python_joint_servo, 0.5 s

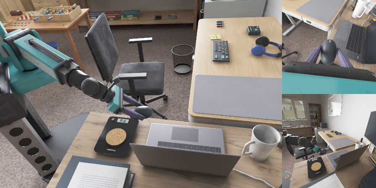R joints 70 82 32 37 -53 -58, 406 -597 83, 63 -31 -71, -44 -90 0, 67. Torso joints 587. Camera 148 -1215 774, 31 69 -66, 85 -50 -13
arm.servo_j([1.222, 1.439, 0.032, 0.648, -0.932, -1.021])
arm.gripper.move(0.067)
torso.move(0.587)

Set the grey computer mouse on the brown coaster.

arm.servo_j([1.459, 1.405, 0.021, 0.766, -1.135, -1.353])
arm.gripper.move(0.057)
